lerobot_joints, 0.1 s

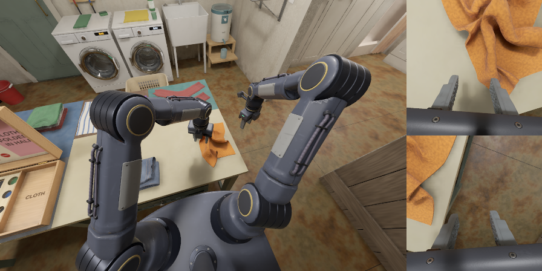R joints 19 30 -3 96 -23 49 -31, 456 -382 934, 0 0 -100, 40 -92 0, 46. L joints -43 59 -3 82 -15 54 24, 430 -123 927, 0 0 -100, -47 -88 0, 46. Torso joints 554. Base. Head -16 56. Camera 42 -22 1556, 54 -16 -83, -28 -96 0
{"right_j1.pos": 18.7, "right_j2.pos": 29.7, "right_j3.pos": -3.0, "right_j4.pos": 95.8, "right_j5.pos": -22.7, "right_j6.pos": 49.3, "right_j7.pos": -30.8, "right_grip.pos": 42, "left_j1.pos": -43.0, "left_j2.pos": 59.0, "left_j3.pos": -3.2, "left_j4.pos": 81.7, "left_j5.pos": -15.4, "left_j6.pos": 53.7, "left_j7.pos": 23.6, "left_grip.pos": 42, "t1.pos": 553.5, "forward.pos": 0.0, "left.pos": 0.0, "turn_left.pos": 0.0, "pan.pos": -16.2, "tilt.pos": 55.6}

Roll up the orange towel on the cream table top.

{"right_j1.pos": 18.3, "right_j2.pos": 31.5, "right_j3.pos": -1.1, "right_j4.pos": 94.3, "right_j5.pos": -23.9, "right_j6.pos": 49.9, "right_j7.pos": -35.9, "right_grip.pos": 42, "left_j1.pos": -40.3, "left_j2.pos": 60.7, "left_j3.pos": -1.1, "left_j4.pos": 78.0, "left_j5.pos": -17.4, "left_j6.pos": 55.6, "left_j7.pos": 14.9, "left_grip.pos": 42, "t1.pos": 553.5, "forward.pos": 0.0, "left.pos": 0.2, "turn_left.pos": 0.0, "pan.pos": -16.2, "tilt.pos": 55.6}
